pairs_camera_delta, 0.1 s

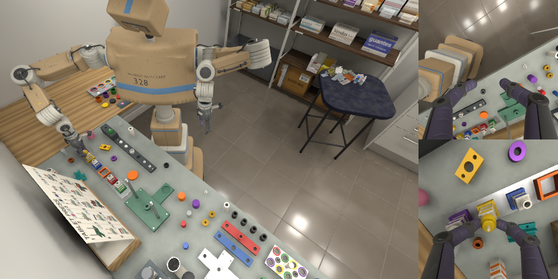R -692 68 1168, -4 60 80, 42 74 -53, 20, tips 0 -18 145, 0 18 145. L -25 -57 1018, -4 61 80, 38 74 -55, 37, tips 0 27 146, 0 -27 147. Base. Camera 1081, 4 -60 -80

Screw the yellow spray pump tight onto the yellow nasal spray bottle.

R: position x=+0 y=+0 z=+0 rotation rx=+0.1 ry=-0.1 rz=-0.1 grip=-14 thumb thumb_x=+0 thumb_y=-1 thumb_z=+0 index index_x=+0 index_y=-1 index_z=+0 | L: position x=+0 y=+0 z=+0 grip=+1 thumb thumb_x=+0 thumb_y=-1 thumb_z=+0 index index_x=+0 index_y=+0 index_z=+0 | base forward=+0 left=+0 turn_left=+0.0
